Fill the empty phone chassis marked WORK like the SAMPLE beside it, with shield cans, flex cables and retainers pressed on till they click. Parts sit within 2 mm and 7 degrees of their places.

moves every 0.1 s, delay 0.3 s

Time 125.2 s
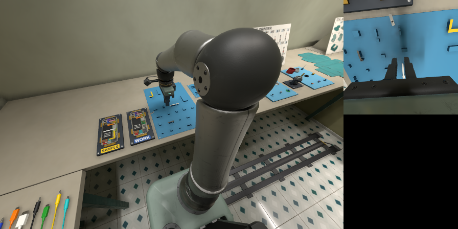C549 R498612369499600499467500594017e523520288

R509505504
hold
hold
R500505500
R500509500
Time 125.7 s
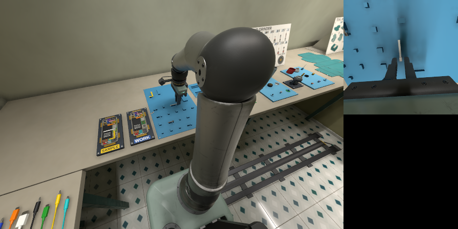C549 R512615374500600499466501594017e525520292

R500507500
R500502500501501500500
hold
R500499500500500500500
R500500500
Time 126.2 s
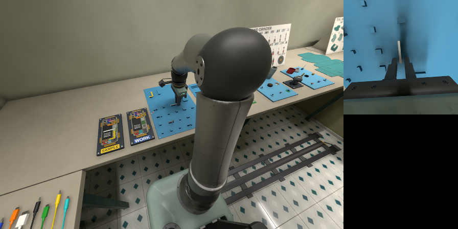C549 R512618374500600500466500594017e524521293

R500500500500500500496
hold
R500500500500500500496
R500500500500500500497
R500500500500500500497
R500500500500500500497
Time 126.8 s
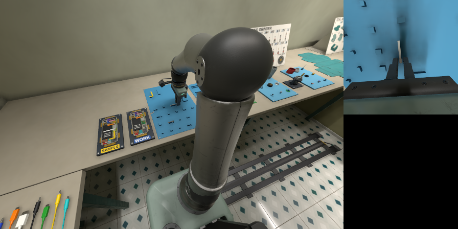C549 R512618374500600500467500594013e524521293

hold
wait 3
R500497500
R499494499
R494492495
R486491490
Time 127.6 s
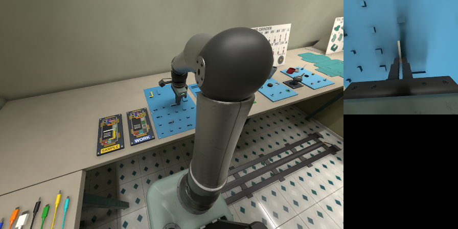C549 R512618374500600500467500594007e524521293

R473491481
R462492472
R456495467
R454497466
R453500466
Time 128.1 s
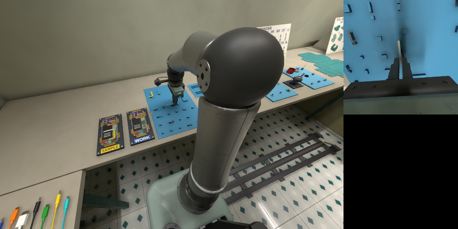C549 R507614371500600500467500594007e525519288

R454501466
R456504467
R458505470
R468507477
R481506486
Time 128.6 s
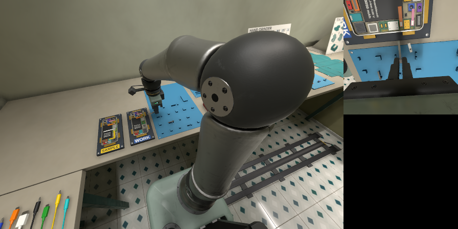C549 R480612351501600500467500594007e524518280

R492504494
hold
hold
hold
R500501500
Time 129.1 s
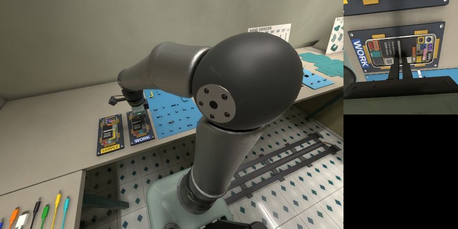C549 R466615340500600500467500594007e522518280

R500503500
hold
hold
R500500500
hold
hold
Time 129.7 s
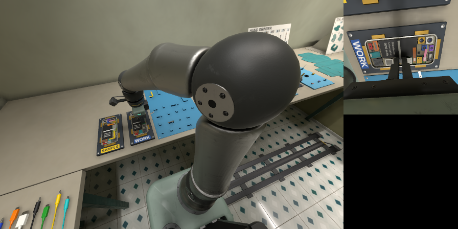C549 R466616340500600500467500594007e521518280

hold
R500500500500500500504
hold
hold
hold
hold
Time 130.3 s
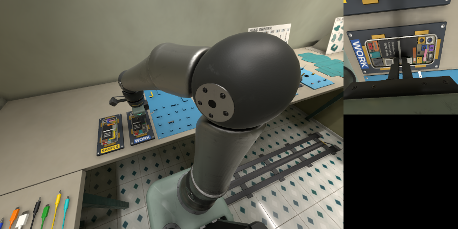C549 R466616340500600500467500594008e521519280

hold
R500498500
R500496500
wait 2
R501500500500500500489
hold
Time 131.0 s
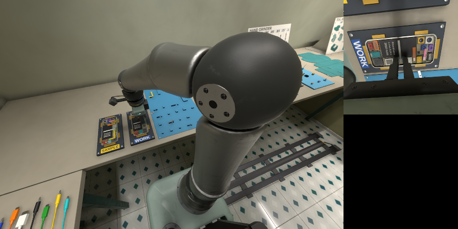C549 R466615340500600500467500594011e522518280

R500500500
hold
hold
R500503500
R500507500
R500512500
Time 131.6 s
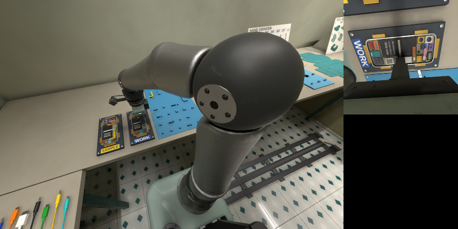C549 R466615340500600500467500594000e522518280

R500516500
R500517500
hold
hold
R500506500
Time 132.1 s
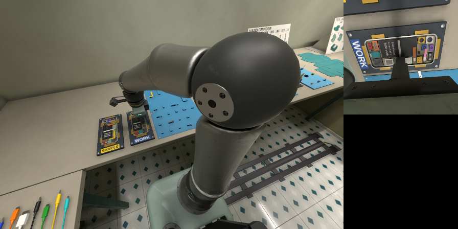C549 R466616340500600501467499594000e521518280

R500496501499501499500
R500492506500505500500
R501491515500511500510
R502493529500521500509
R503494541500531500503
R503496548500536500500
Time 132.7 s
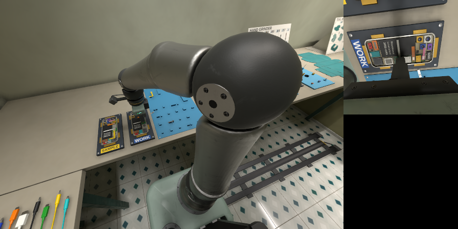C549 R466614341500600500470500595000e522518280

R503497550500537500506
R503499550500536500500
R503500550500537500500e481512530
R503502549501537500500e481514530
R502503549501537500500
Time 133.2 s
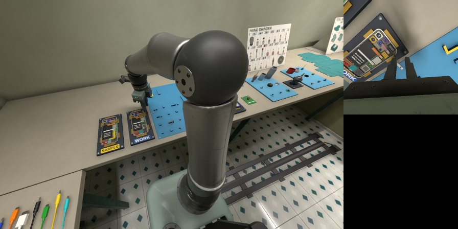C549 R468611363500600499526501597019e516521293

R503506549500536500500
R503507545500534500500
R502508533501525500500
R501507520501515500500
R500505509501507500500
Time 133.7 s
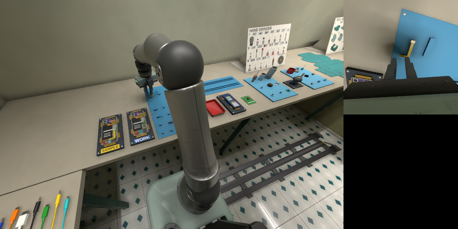C549 R469613390500600499582500557019e506530312

R500502503
hold
hold
R500504499
R500507500
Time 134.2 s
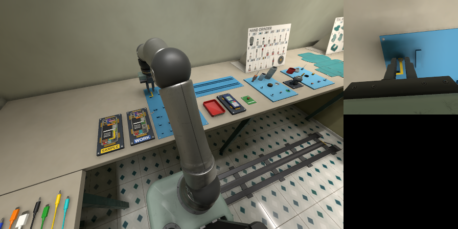C549 R470616401500600500594500533019e502535319

R500506500
R500502500
hold
R500500500500500500496
hold
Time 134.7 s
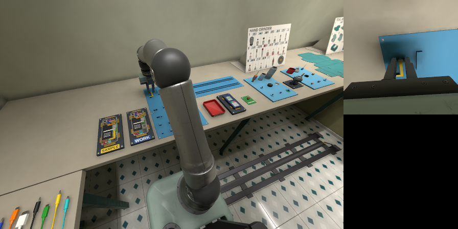C549 R470618401500600500594500533019e502536319

R500500500500500500496
hold
R500500500500500500497
hold
hold
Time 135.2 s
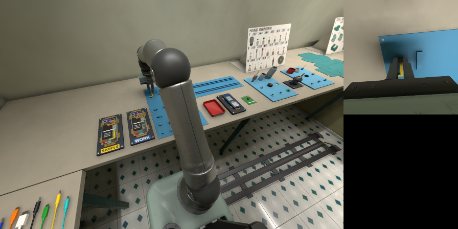C549 R470618401500600500594500533011e502536319

hold
R500497500
R500494499
R500491492
R499490481
R498490463
R497491448
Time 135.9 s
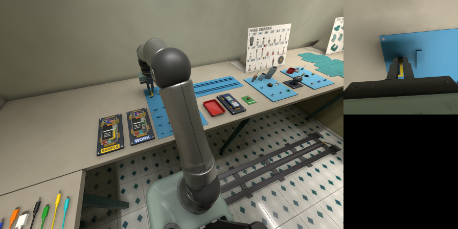C549 R470616400500600500594500533011e502535319

R497493440
R497496438499499500500
R497499437
R497501438
R497503439
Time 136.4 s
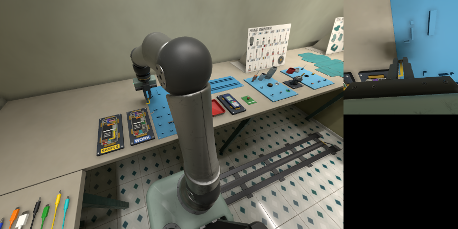C549 R468612375500600500594500533011e508525302

R497505443
R498506458
R499506474
R499504489
R500501497
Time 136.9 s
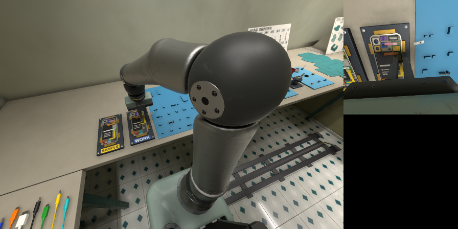C549 R467613345500600500594500534011e520519281

R500500500
hold
hold
R501502500
R501504500
hold
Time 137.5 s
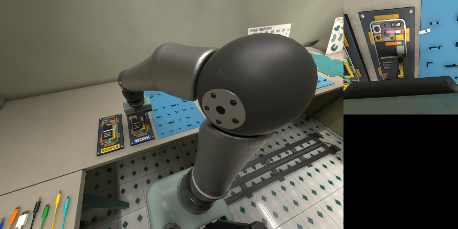C549 R467614338500600500594500534011e523518278

hold
hold
R500500500500500500504
hold
hold
hold
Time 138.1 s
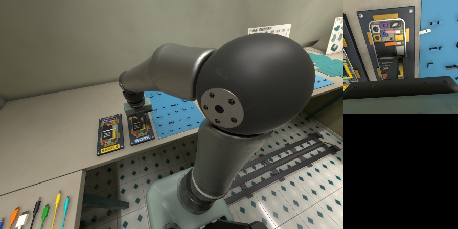C549 R467615338500600500594500534011e523518278

hold
hold
R500499500
hold
R500499499
R500499499500500500485
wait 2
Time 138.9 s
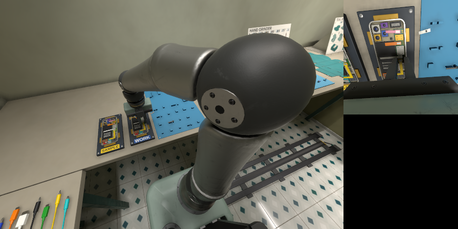C549 R467615338500600500594500534015e523518278

hold
R500501500
R500504500
R500507500
R500511500
R500516500
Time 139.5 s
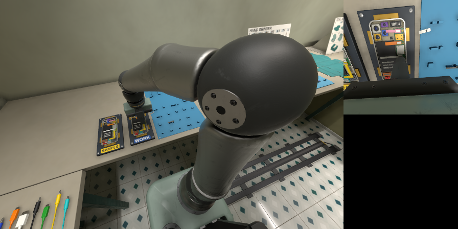C549 R467615338500600500594500534000e523518278

R500517500
hold
hold
R500506500
R501496500
R505492500500496500500
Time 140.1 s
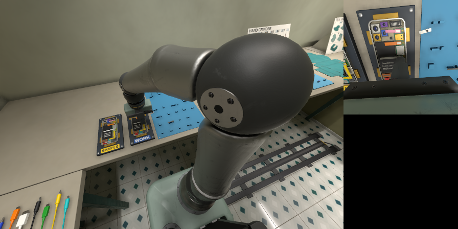C549 R467616338499600500594501534000e522518279

R510491501500489500510
R518493502500478500508
R526494503500469500500
R531495503500465500504
R532497504500464500509
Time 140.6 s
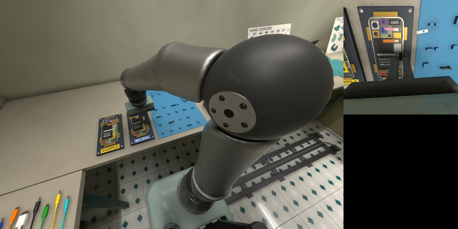C549 R470613338500600500589500545009e524518276

R532499503500463500500
R532500503500462500500
R532501503500462500500
R532503504501463500500
R532505504501464500500
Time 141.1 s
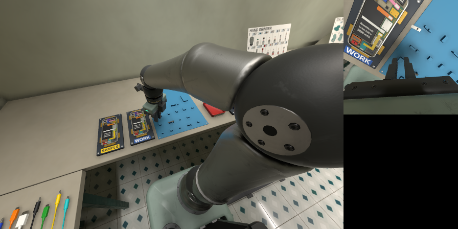C549 R487612340500600499541501591015e532518270

R529507503500466499500
R521508502500475499500
R513507501500484500500
R506504501500492500500
hold
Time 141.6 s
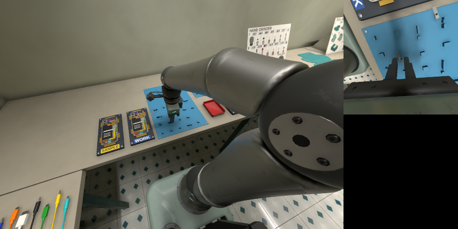C549 R504614342500600500477500597015e537518266

hold
R500500500
R500501500500500500497
hold
R499503500
R499505500
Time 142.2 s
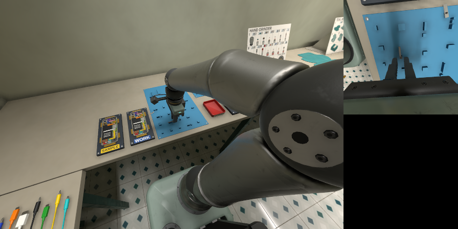C549 R506615342500600500467500594015e537518266

R500506500
hold
hold
R500500500500501500497
hold
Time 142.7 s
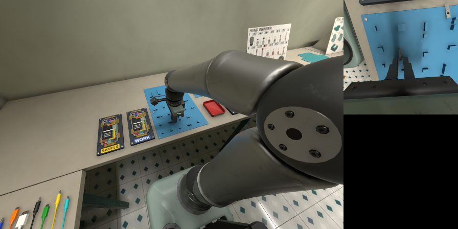C549 R506617342500600500467500594012e537518267

R500501500500500500497
hold
hold
hold
R500497500
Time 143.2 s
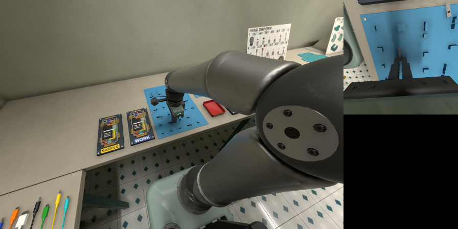C549 R506618342500600500467500595006e536518267

R499494500
R492491501
R482490504
R465491506
R450492508
R443495510
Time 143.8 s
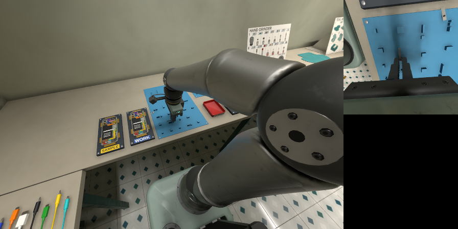C549 R505615342500600500467500594006e537518267

R441499510
R442503510
R446506509
R460507507
R475507504
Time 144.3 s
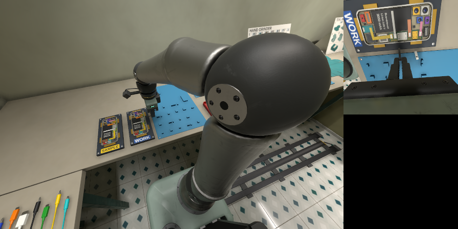C549 R475612347500600499467501594006e525518278

R489504502
hold
hold
hold
hold
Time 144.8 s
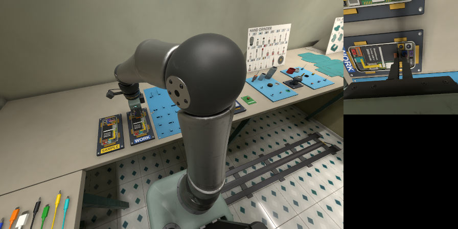C549 R460615350500600500467500594006e513520286

R500502500
R500504500501499500500
hold
R500500500500500500500
hold
hold
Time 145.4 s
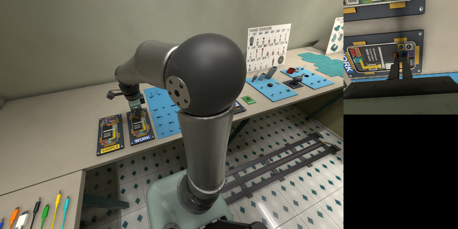C549 R460616350500600500466500594006e513520286

R501500500500500500504
hold
R500500500
hold
hold
